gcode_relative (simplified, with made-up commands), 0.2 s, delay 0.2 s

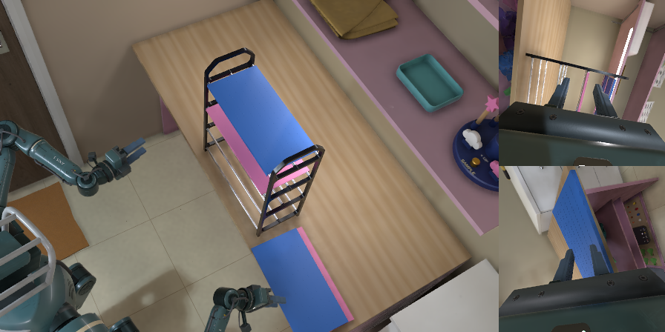R 578 -500 64, 66 -50 -57, -45 34 -82, 30. L 565 134 259, 100 2 -6, 6 0 100, 45. Base. Camera 102 -654 1728, 40 30 -87, 71 -70 8

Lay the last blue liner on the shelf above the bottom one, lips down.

T1 G91 G1 X-0.6 Y9.5 Z-16.8 A-5.5 B-7.9 C3.5 S30.2
